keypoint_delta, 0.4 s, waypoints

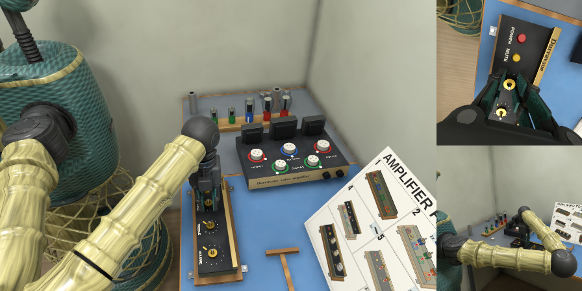R -61 620 500, 0 100 0, 100 0 5, 24. Base. Camera 685, -3 64 76, 100 5 0

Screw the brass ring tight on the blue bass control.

R500501499492499496508499506 B500500500
